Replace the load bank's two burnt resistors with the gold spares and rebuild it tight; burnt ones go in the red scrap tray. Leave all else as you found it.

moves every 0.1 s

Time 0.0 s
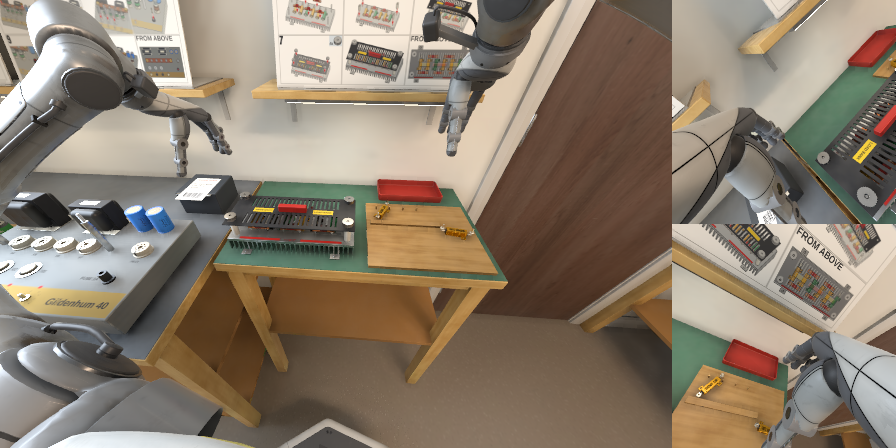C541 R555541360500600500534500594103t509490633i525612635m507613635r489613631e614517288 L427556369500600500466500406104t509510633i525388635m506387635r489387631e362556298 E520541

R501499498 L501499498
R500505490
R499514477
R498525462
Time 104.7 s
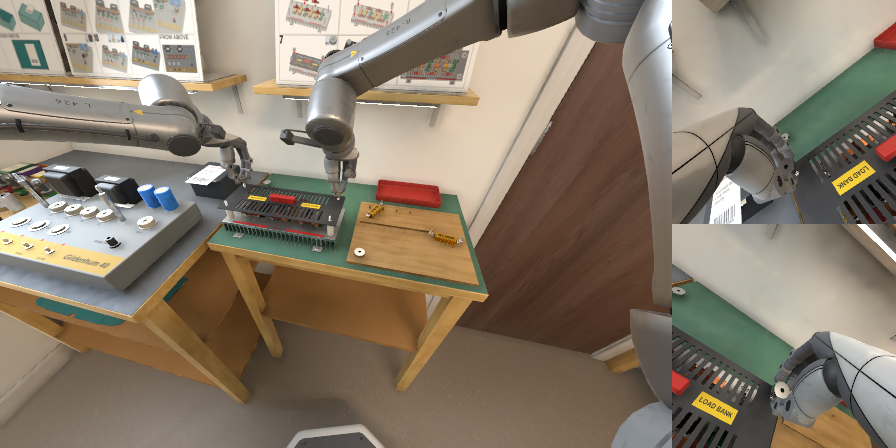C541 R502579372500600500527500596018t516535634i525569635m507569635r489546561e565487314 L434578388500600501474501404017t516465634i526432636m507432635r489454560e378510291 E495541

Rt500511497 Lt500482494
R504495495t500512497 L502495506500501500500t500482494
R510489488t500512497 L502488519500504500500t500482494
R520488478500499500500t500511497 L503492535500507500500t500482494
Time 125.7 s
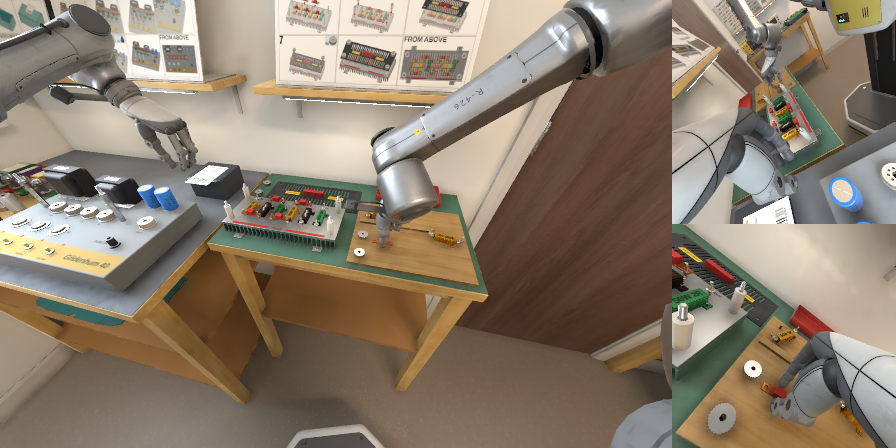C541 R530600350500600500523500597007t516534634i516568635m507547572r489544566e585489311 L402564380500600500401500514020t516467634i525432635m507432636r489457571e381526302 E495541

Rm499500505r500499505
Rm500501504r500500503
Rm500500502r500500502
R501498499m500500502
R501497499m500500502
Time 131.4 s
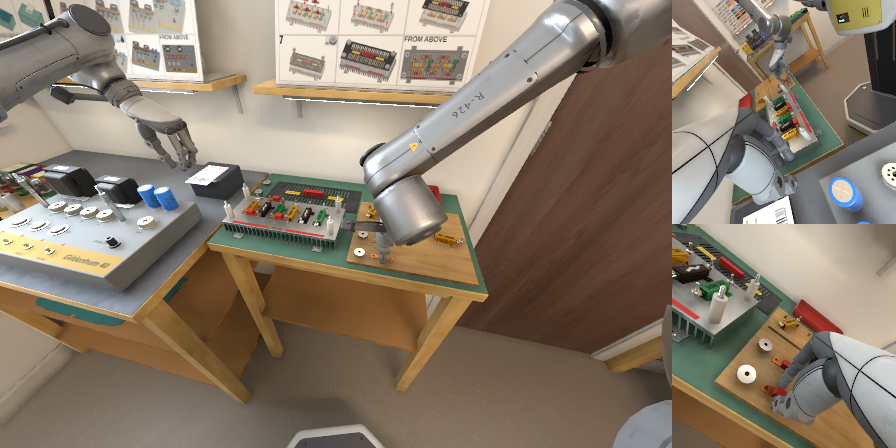C541 R528600337500600500523500597003t516537634i517564635m507548568r488547560e580485309 L402564380500600500401500514020t516467634i525432635m507432636r489457571e381526302 E495541

hold
Rt500498500m500500502r500499502
Rt500498500i499501500m500499505r500499505
Rm500497506r500499506
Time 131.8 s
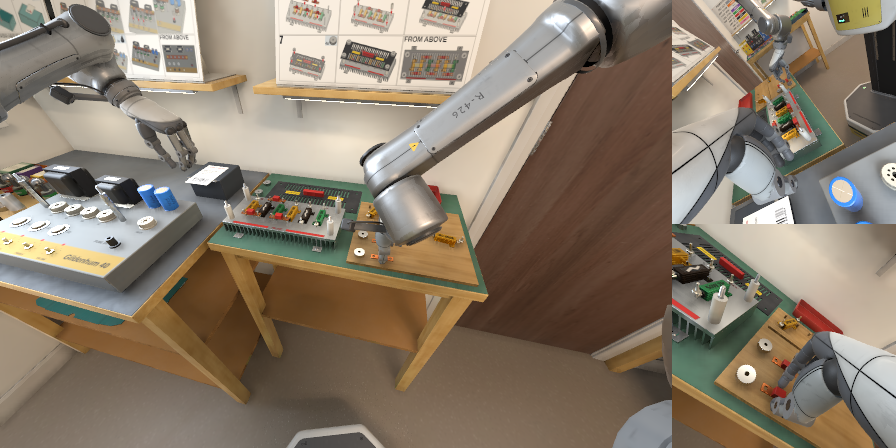C541 R528600337500600500523500597007t516534634i517567635m507548570r489546563e580485309 L402564380500600500401500514020t516467634i525432635m507432636r489457571e381526302 E495541

Rm500499507r501499506
Rt500499500r501499505
Rm499501505r500498504
Rm499500502
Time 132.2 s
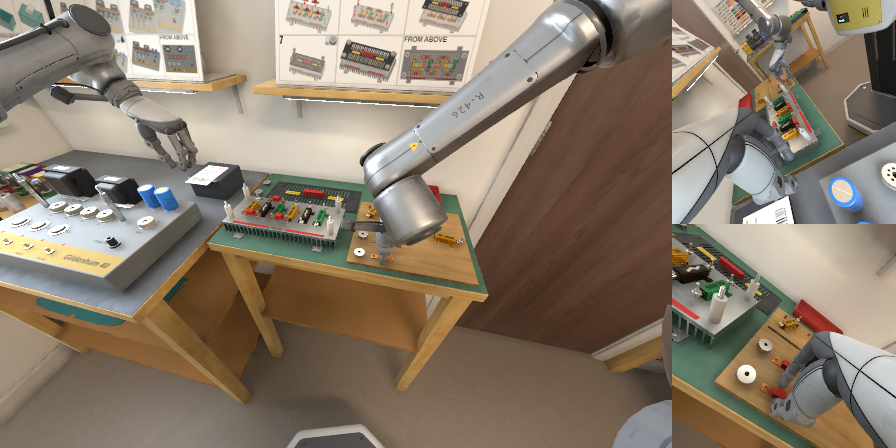C541 R528600337500600500523500597007t516533634i517568635m507547577r489544570e580485309 L402564380500600500401500514020t516467634i525432635m507432636r489457571e381526302 E495541

Rm500500502
R501498499m500500502r500500501
R501494499
R500483500e504490489
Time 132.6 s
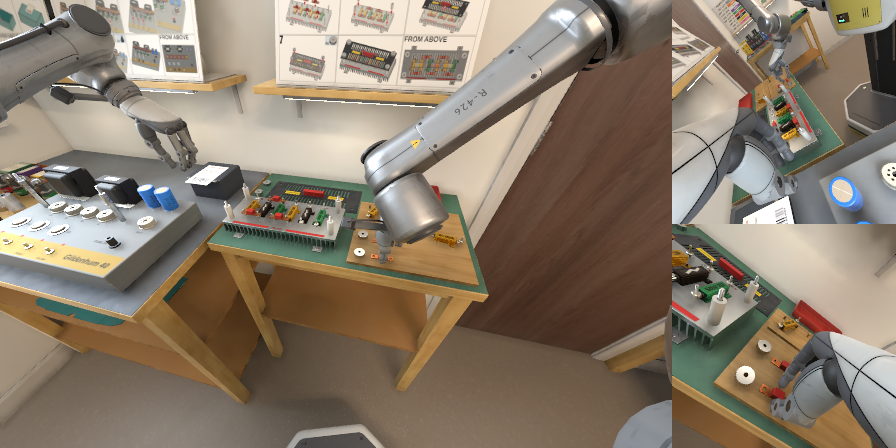C541 R528599337500600500523500597007t516533634i517568635m507546580r489543571e580485309 L402564380500600500401500514020t516467634i525432635m507432636r489457571e381526302 E495541

R498470501
R491456505
R482450510
R469457519
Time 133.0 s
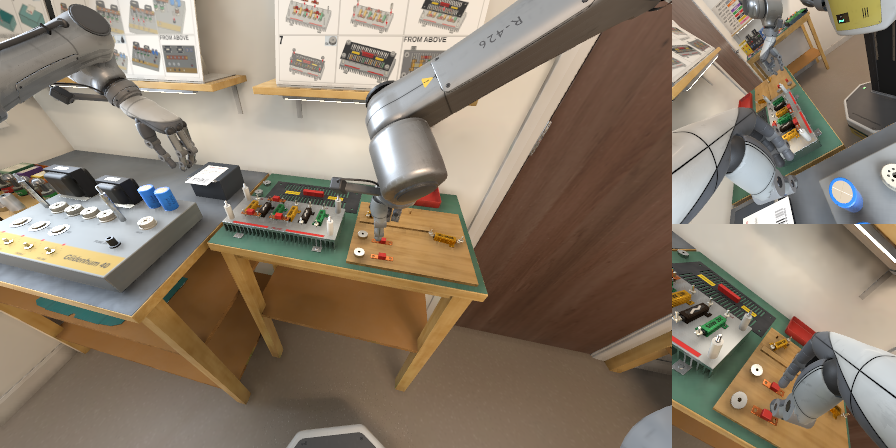C541 R522581340500600500523500597007t516533634i517568635m507547580r489543572e584477300 L402564380500600500401500514020t516467634i525432635m507432636r489457571e381526302 E495541

R458470527e471495506
R450484532e458502516
R447493533e453509522
R447499533e452515524
